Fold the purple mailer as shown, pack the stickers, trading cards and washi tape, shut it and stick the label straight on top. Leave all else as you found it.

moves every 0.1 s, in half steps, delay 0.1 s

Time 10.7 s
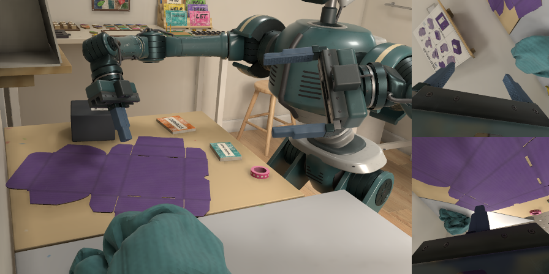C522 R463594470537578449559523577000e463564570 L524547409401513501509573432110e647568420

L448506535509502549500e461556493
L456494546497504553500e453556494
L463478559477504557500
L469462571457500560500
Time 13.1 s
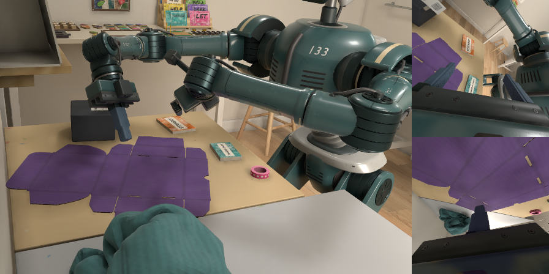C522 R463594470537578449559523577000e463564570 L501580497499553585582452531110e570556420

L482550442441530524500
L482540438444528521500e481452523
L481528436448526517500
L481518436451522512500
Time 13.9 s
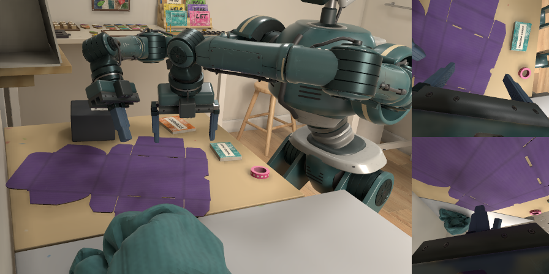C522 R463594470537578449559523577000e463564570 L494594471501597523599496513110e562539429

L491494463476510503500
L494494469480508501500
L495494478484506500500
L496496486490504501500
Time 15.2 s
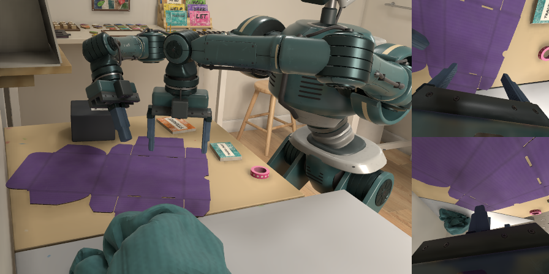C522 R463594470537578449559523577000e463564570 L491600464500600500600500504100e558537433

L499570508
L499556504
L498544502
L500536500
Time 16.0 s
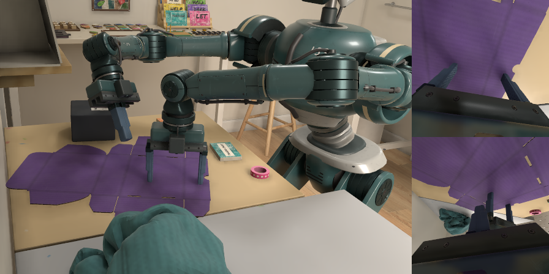C522 R463594470537578449559523577000e463564570 L491617466500600500600500504100e556545432

L524510499500476500500
R503500496 L532510498500470500500
R516508484 L536510497500468500500
R529516472 L538510497500466500500e524488483
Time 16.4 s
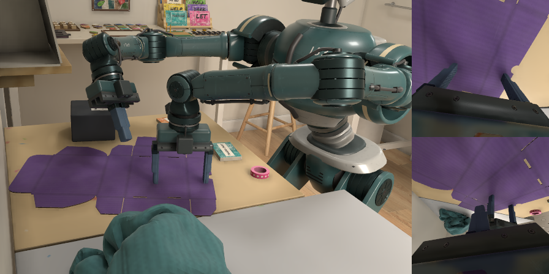C522 R463594470537578449559523577000e463564570 L495617465500600500598500518099e558543430

R536520465 L536510497500464500500e522488485
R538518465 L534510498500466500500e521488487
R539520463 L532510498500468500500
R541520462e507502473 L530510498500470500500
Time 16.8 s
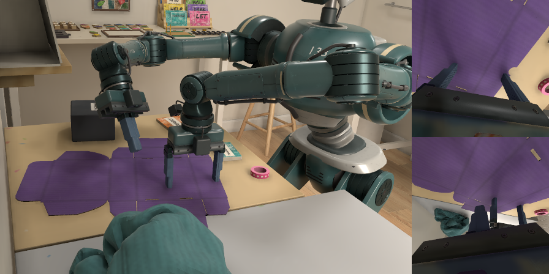C522 R471598463537578449559523577000e464566563 L502617465500600500590500543100e564540427

R541522462e507500473 L524510499500476500500
R541520462 L518508500500482500500
R538522465500502500500 L512498500
R534518467 L512486502
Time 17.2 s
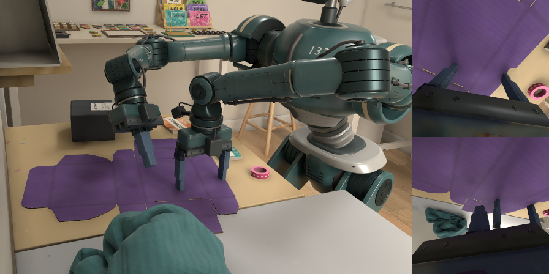C522 R480603455537578449559523577000e466567557 L506617465500600500583500556100e566539426

R531516472 L531476518497498504500
R525512477 L549476532495498507500
R515506488 L538486525497500506500
hold
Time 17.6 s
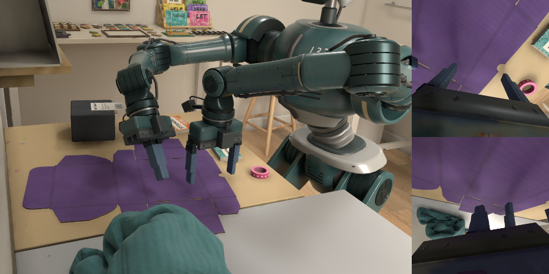C522 R486606449536578449560523577000e467568552 L513613469497600498582504557100e570534425

L502500502
L500500500
R500500500
hold
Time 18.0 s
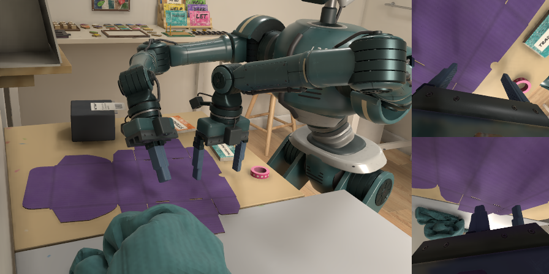C522 R487606449536578449560523577000e467568553 L514612470496600498582504557100e570534425

hold
R470506514 L488502498500512498500
R439510528 L473504493501526496500
R424512534 L467506492501532496500
R426512534 L468506490501530496500
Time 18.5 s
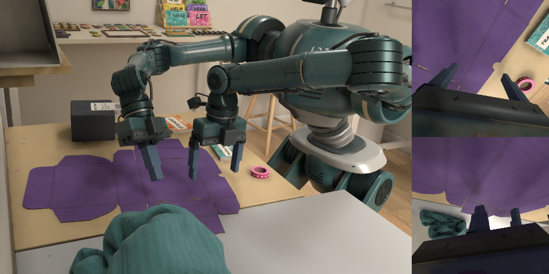C522 R480607452536578449560523577000e467569555 L511613469497600499587503549100e569536425

R428512534 L469504492502530498500
R432514533 L471506492502528498500
R458526520 L481518494500518498500
R485536506 L494530499
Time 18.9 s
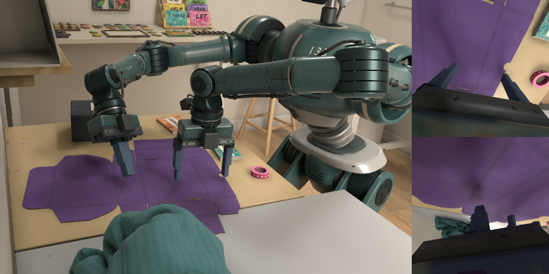C522 R465610459536578448560523577000e466571560 L504614467500600500596500529100e565539427

R500526500 L500524500
R500510500500500502500
hold
hold
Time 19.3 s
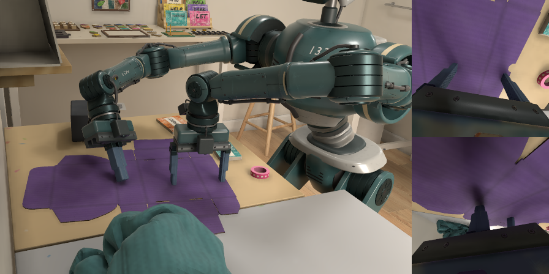C522 R463613460536577448559524577000e466573560 L503617467500600500597500526100e563541427

hold
R501512496 L502508500500498500500
R505514489 L506506497500492500500
R511514476 L510504499500484500500
R520514465 L514504498502480500500
R527514456 L514504498502476500500
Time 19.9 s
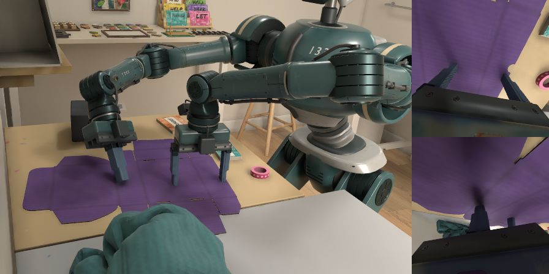C522 R463613458536578448560524577000e466573558 L504617467500600500595500531100e564541427

R530514454 L514504496500472500500e510488497
R530514456 L514504498500472500500
R529514460 L512504498500474500500
R526514468 L508504497500480500500
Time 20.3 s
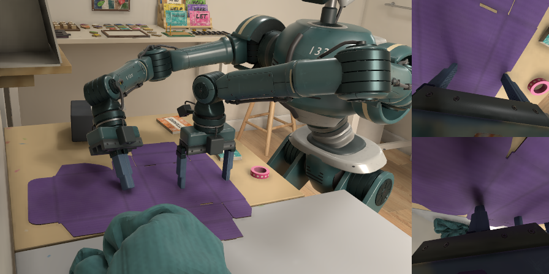C522 R468613450536578448559524577000e469572551 L507617466500600500588500548100e566539426

R521514475 L506504497500486500500
R514514484
hold
hold
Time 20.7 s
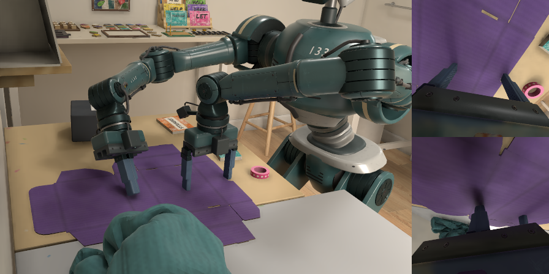C522 R471613446536578448559524577000e470572547 L509617466500600500582500557100e567539425

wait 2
R505508495 L498510500500498500500
R507504495 L498512502500496500500
R507504493 L495514509500492500500
R509506493 L494514515500486500500
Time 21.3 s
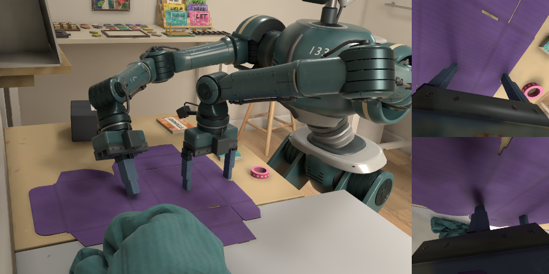C522 R471613446536578448559524577000e470572547 L508617467500600500581500559100e567538426

R511506492 L491514521502482502500
R511506492 L489514524502478502500
R511506492 L489514524500480500500
R509506493 L489514522500484500500
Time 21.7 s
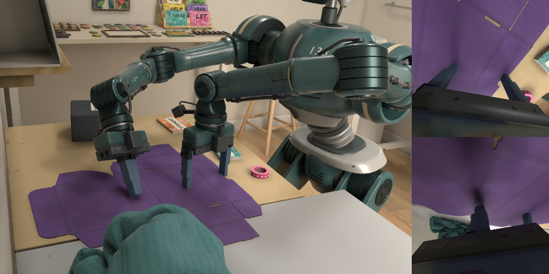C522 R473613445536578448559524577000e470572546 L507617470500600500573500568100e565538427

R507506495 L492514515502488502500
R507506495 L493514511502492502500
hold
hold
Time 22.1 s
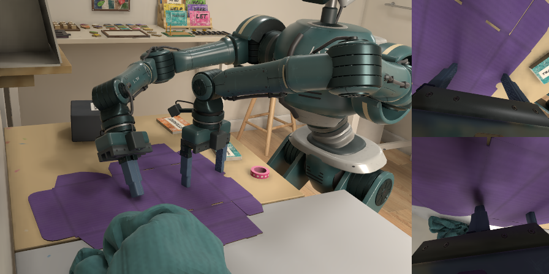C522 R473613444536578449559524577000e471572546 L506617472500600500568500573100e563538429

R504506497
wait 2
R504494497 L497500504
R506484499 L499486504500502502500
R519484504500502500500 L510484497500510502500
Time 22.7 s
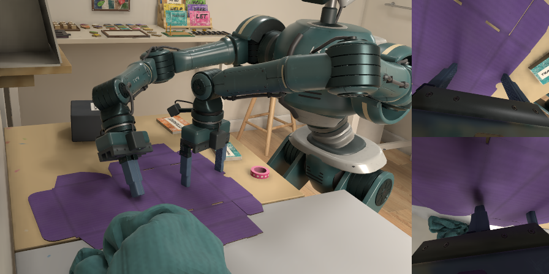C522 R474613444536578449559523577000e471572546 L506616472500600500568500573100e562538429

R532490510500506500500 L524488487498520502500
R538498511500508500500 L530494482497526504500
R538500511500506500500 L530496482497526504500
R540498511500506498500 L528496482498526502500
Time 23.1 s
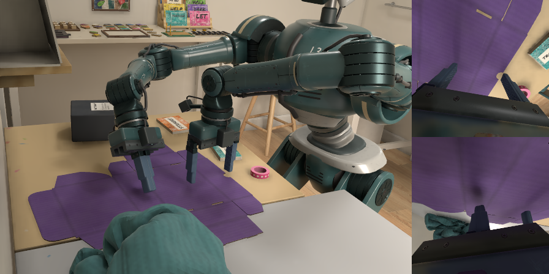C522 R481611447533578447563523574000e468571551 L512614469497600498579503561100e569536425

R536502511500506498500 L526500484498524502500e526494486
R523518509500504500500e496500513 L517514490498516502500
R508530503e499504506 L508528497
R500522500e502508498 L500524500
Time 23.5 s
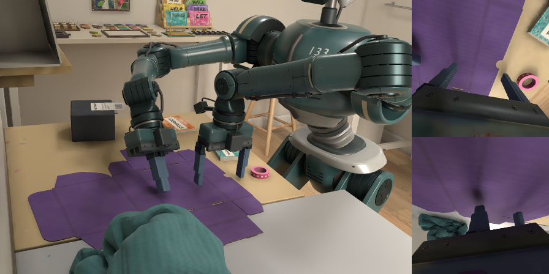C522 R486613448532578446565524572000e467570553 L515616467496600498586505551100e572537423

Re502508498
hold
hold
R500512500
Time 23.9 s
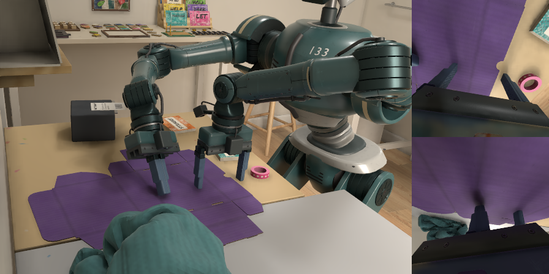C522 R486613448532577445565524572000e468571553 L515617467497600498586504551100e572537423

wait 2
R500518500 L491506495500500500500
R500522500 L482506488
R500522502 L476504485
R502522502 L478504485503498504500
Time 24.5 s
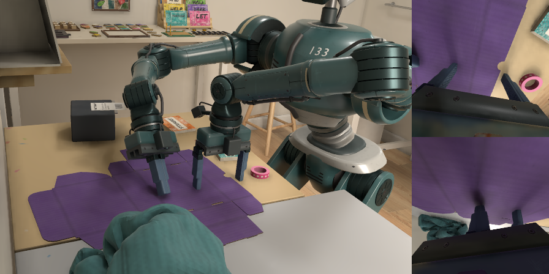C522 R486613448532577445565524572000e467571553 L514617467498600499586502550101e571537423

L485500490513498510500
L487494492524498517500
L489492491531498520500
L489494493531498522500
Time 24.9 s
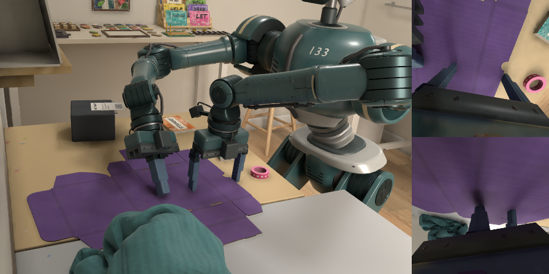C522 R486613448531577444565525571000e467571554 L512617465493599509586501551102e575541420

R506524503 L491496493531498524500
L491492493531498524500
L489484493524500531500
L485474492513502537486
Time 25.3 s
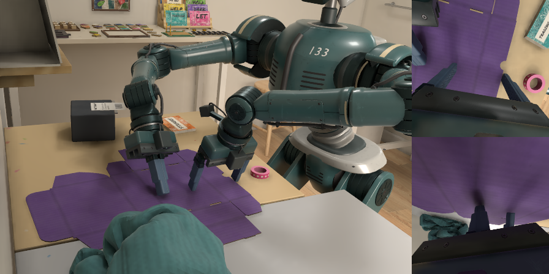C522 R486613448531577444565525571000e467571554 L512615465476591533585503552102e592550412

L485466494500504534500
L485462492491502527474e530486496
L480462485492500517500e514478500
L475466475497500508476
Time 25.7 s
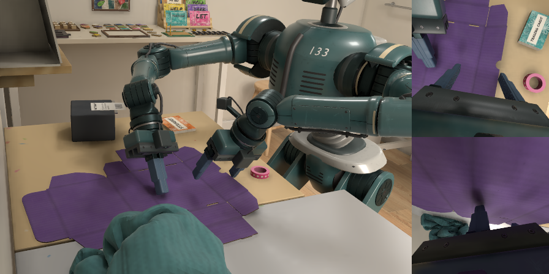C522 R485613448531577444566526571000e467571554 L511609465460585535585520549077e598549411

L482480474503500496500
L491490477508498485477
L497504478510498483500
L504516481508500485478
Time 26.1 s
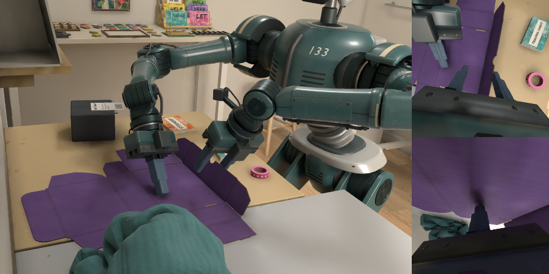C522 R485613448531577444566525571000e467571554 L509605461465586537585513550046e597549411

L508520487508500487500
L511516492508500487479
L514512498505500491500
L514508502501500494480
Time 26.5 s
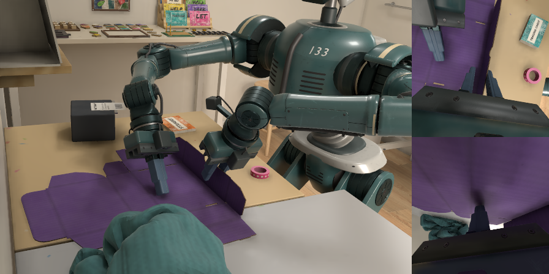C522 R485613448531577444566525571000e467571554 L511608459472586542586503551020e596551411

L513506504
R508518501 L508504503
R500500502 L509504505502500498500
R493478507504498501500
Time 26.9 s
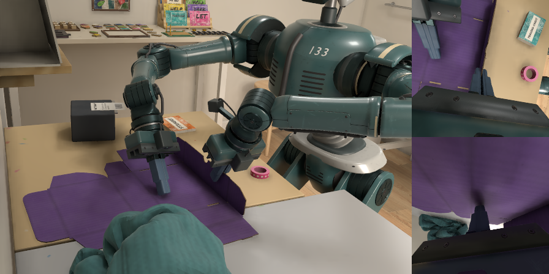C522 R486613448532577445565525572000e467571554 L513609459474587542586501551002e597551411

R483464522501486508500
R477460539500474514500
R474466550500470518500
R479468553503468520500
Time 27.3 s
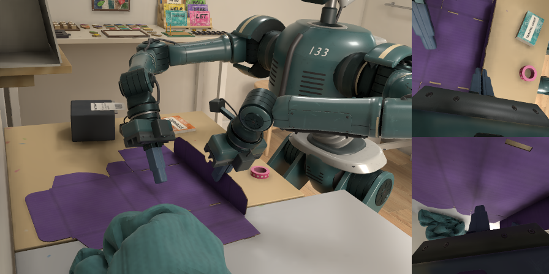C522 R483607453532580449557527578000e466568556 L513609459474587543586501551002e598551411

R483470557503468520500
R486470558501468520500
R492472560500468518500
R496474561502468518500
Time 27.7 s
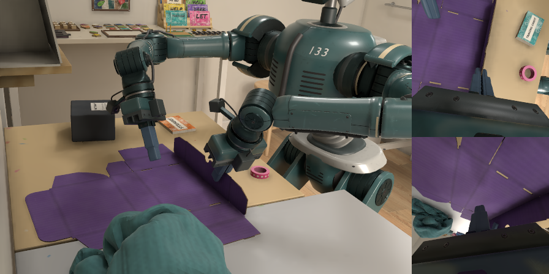C522 R479601465531585457533533588000e464563564 L513609459474587543586501551002e598551411

R502478564502468518500
R508480563503468520500
R514484563503468520500
R522488562502468518500
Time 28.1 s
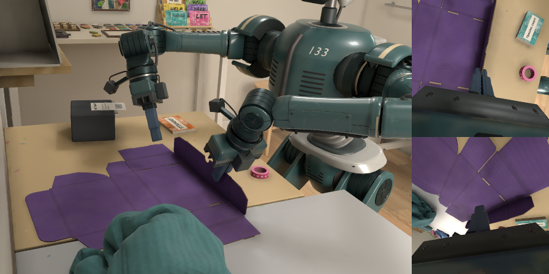C522 R479596479528589464506535593000e462559572 L513609460474587543586500551002e598551411

R528496561500468518500e501484538
R534500556500468518500 Le500498500
R539504551502468518500
R540508545502468518500
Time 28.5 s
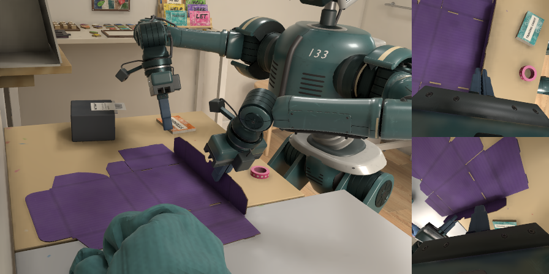C522 R485594492522593471479534592000e462556581 L513609460474587543586500551002e598551411

R544516541502468518500
R541514533502470518500
R525510519502482512500
hold
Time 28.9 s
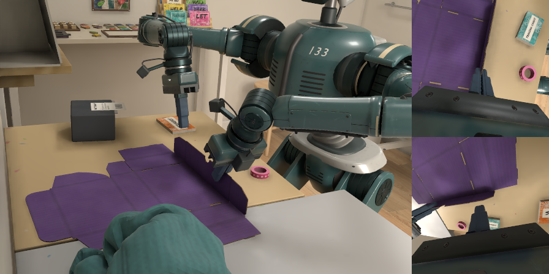C522 R494597501514596476452527583000e463555585 L513609460474587543586500551002e597550411

hold
R500500500500500498500
hold
hold
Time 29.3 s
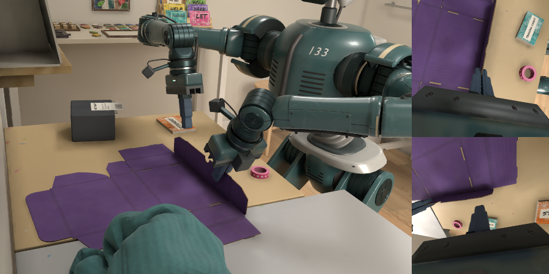C522 R494597501514596476451527583000e463555585 L513609460475587543586500551002e597550411

hold
R504540501
R503572504
R480560499
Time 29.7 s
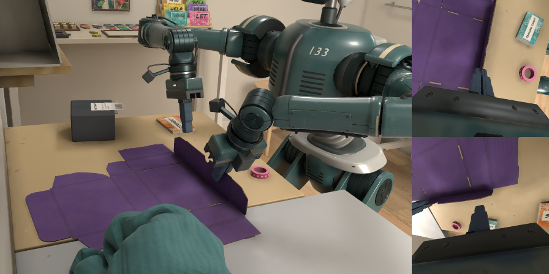C522 R495603502514596477451527583000e463556585 L513609460474587543586500551002e597550411

R452528486
R443508467
R453500452
R474496437500500502500
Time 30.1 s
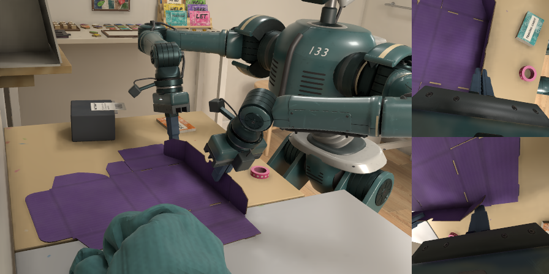C522 R485608495515596477451528583000e462561582 L513609460474587543586500551002e597550411

R495498430
R514498436
R527500448
R539500463
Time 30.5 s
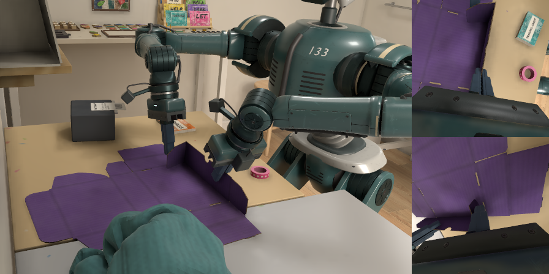C522 R487608482514596477451527583000e463561568 L513609460474587543586500551002e597550411

R547500476
R547500490
R534498496
R485494482494502501500
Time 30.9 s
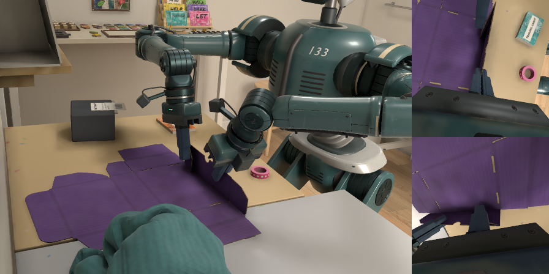C522 R496607479514596477451527583000e464561563 L513609460474587543586500551002e597550411

R439488466490502503540
R408482464490502503540
R401478471490504503540
R395478482490504503540e497490510
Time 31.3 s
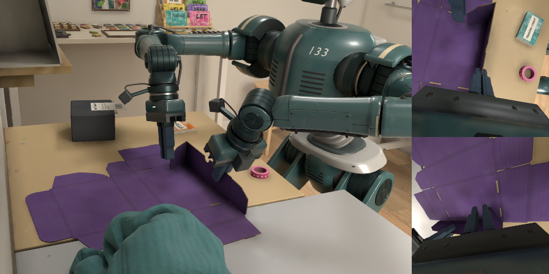C522 R480604472512595470453532582020e464560563 L513609460474587543586500551002e597550411

R392480488489504506536 L500504500502500500500
R388484495489504506500 L502500500504500501500
R389488499491504505500 L502496498509500505500
R395496500491502505500 L502492498513500506500
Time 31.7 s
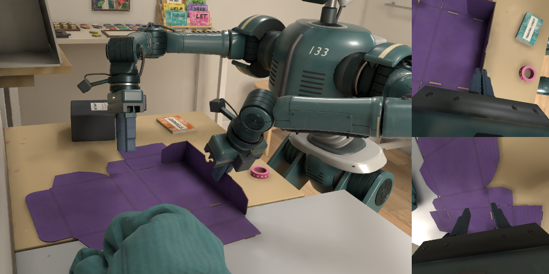C522 R457600471508592463454537581056e464560565 L514609459473585545586500551002e599551411

R405502496489502506500 L502490498511500505500
R422512488488504504500 L502494498506500503500
R443516479490504503500
R472512484
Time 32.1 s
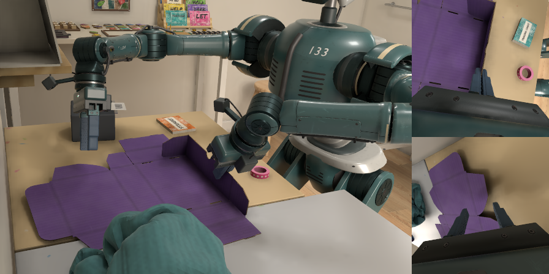C522 R441602469506590456454542579056e464561563 L514607459471582549586500551002e601552410

hold
L500500500502500500500
R500500500
hold
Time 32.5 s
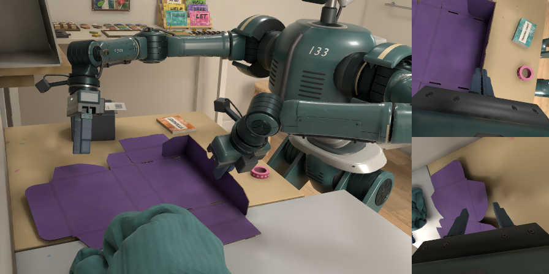C522 R439603467505589455454542578056e464562561 L514607459471582549586500551002e601552410

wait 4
L500502502
hold
hold
R505524491
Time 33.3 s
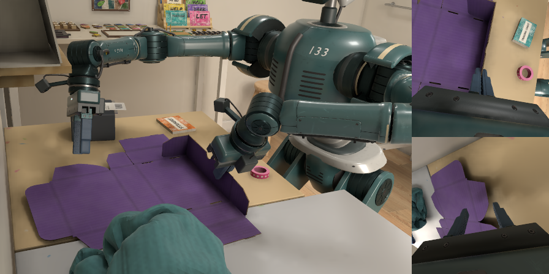C522 R439603467505589455454542578056e464562561 L514607459471582549586500551002e601552410

R510544483
R514540480
R512516482500500502490
R507498489 L498504502500500498500
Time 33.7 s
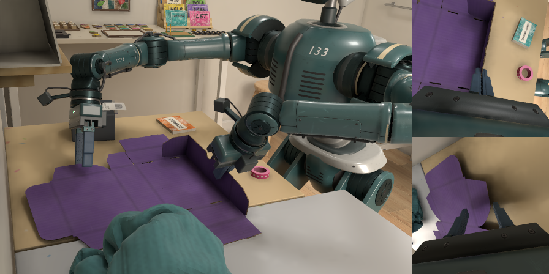C522 R441609464505589455454542578056e465565559 L514607459471582549586500551002e601552410

R501486496500500500477 L498506502496500497500
R503486496 L499508504496500497500
R507492491498500500481 L499508504496502499500
R510500487 L499508504494504497500
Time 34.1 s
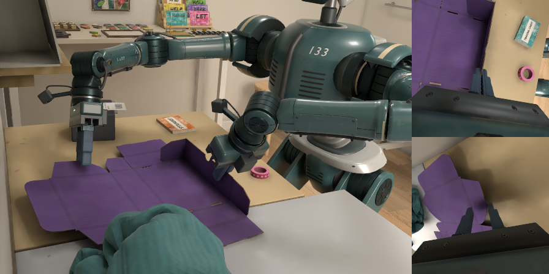C522 R441607463504589455455542579030e465564558 L514608459472585546585499552002e600552411

R512508484500498500484 L497508506494504497500
R507512489
R502510498 L500506502
R498506502
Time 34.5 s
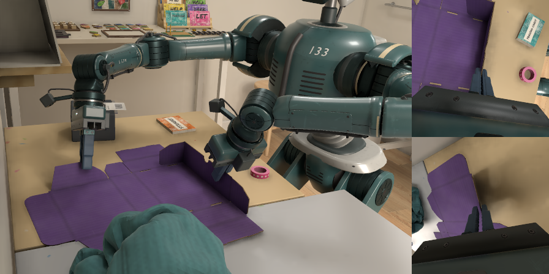C522 R443609461504589455454542578008e466565556 L513609460474586543585500552002e598550411

hold
hold
R500500498500500498492
hold
